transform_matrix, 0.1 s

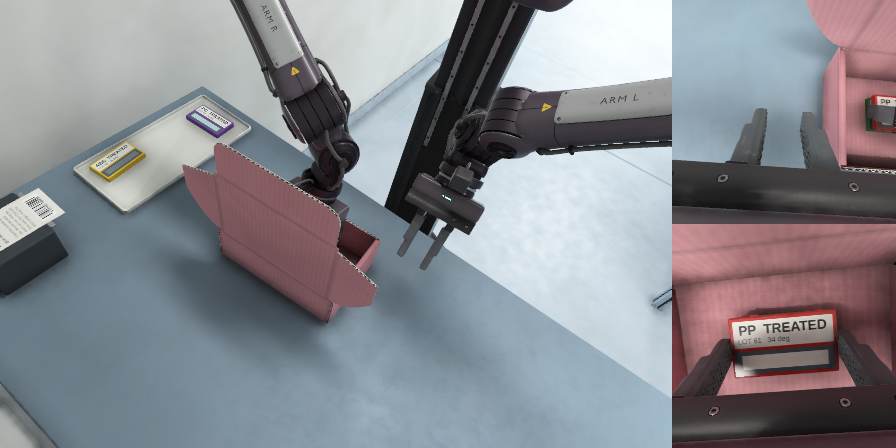R 447 -83 40, 34 -1 -94, -3 -100 0, 94. L 403 106 137, 64 -1 -77, -2 -100 0, 30. Base. Camera 852 140 732, -57 -23 -79, -52 84 13
right matrix: 0.940 -0.032 0.339 0.447 -0.030 -0.999 -0.010 -0.083 0.339 -0.001 -0.941 0.040; gripper: 0.094
left matrix: 0.767 -0.017 0.642 0.403 -0.013 -1.000 -0.010 0.106 0.642 0.000 -0.767 0.137; gripper: 0.030
base: 0.000 0.000 0.000

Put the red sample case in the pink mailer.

right matrix: 0.939 -0.026 0.343 0.447 -0.024 -1.000 -0.008 -0.083 0.343 -0.001 -0.939 0.034; gripper: 0.084
left matrix: 0.767 -0.017 0.642 0.403 -0.013 -1.000 -0.010 0.106 0.642 -0.001 -0.767 0.137
